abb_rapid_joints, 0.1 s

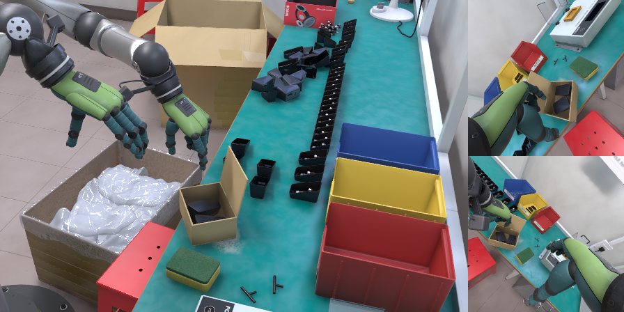R joints 58 38 -45 108 46 -91 39, 582 -167 314, 0 0 -100, 99 17 0, 96, tips 15 -12 123, 21 106 124, 4 106 125, -13 107 122, -28 104 102. L joints 56 17 -57 76 36 -71 26, 659 44 156, -4 8 -100, -93 36 6, 46, tips 15 -5 125, 15 -89 126, 6 -43 74, -10 -41 62, -21 -39 57. Camera 912 -800 768, -14 81 -57, 98 20 4
T_ROB_R: MoveAbsJ [58.3,37.7,-44.5,108.0,46.0,-91.3,38.5], vmax, fine, tool0;
T_ROB_R: g_MoveTo 96.0;
T_ROB_R: Set_thumb [14.9,-12.0,123.1];
T_ROB_R: Set_index [21.1,105.6,124.2];
T_ROB_R: Set_middle [3.9,106.3,125.3];
T_ROB_R: Set_ring [-12.6,106.7,121.6];
T_ROB_R: Set_little [-28.2,104.3,102.2];
T_ROB_L: MoveAbsJ [56.2,16.6,-57.4,76.3,36.0,-71.3,25.6], vmax, fine, tool0;
T_ROB_L: g_MoveTo 46.2;
T_ROB_L: Set_thumb [14.8,-5.1,124.6];
T_ROB_L: Set_index [15.0,-89.2,125.9];
T_ROB_L: Set_middle [6.4,-43.4,73.9];
T_ROB_L: Set_ring [-9.7,-41.3,61.9];
T_ROB_L: Set_little [-21.4,-38.6,57.4];

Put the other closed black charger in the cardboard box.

T_ROB_L: MoveAbsJ [56.7,18.9,-56.3,82.8,37.3,-76.5,27.1], vmax, fine, tool0;
T_ROB_L: g_MoveTo 46.9;
T_ROB_L: Set_thumb [14.9,-5.0,124.6];
T_ROB_L: Set_index [15.1,-89.0,125.9];
T_ROB_L: Set_middle [6.4,-43.6,73.6];
T_ROB_L: Set_ring [-9.7,-41.3,63.8];
T_ROB_L: Set_little [-21.3,-38.6,58.5];
